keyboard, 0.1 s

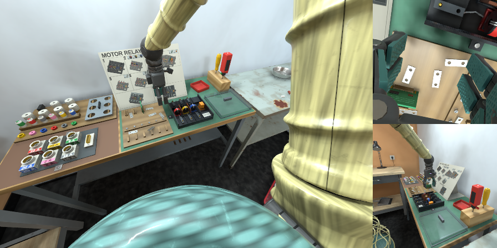R -134 394 547, 1 100 0, 37 0 -93, 76. Camera 482, 0 74 67, 100 0 0

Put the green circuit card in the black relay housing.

> a23 s1
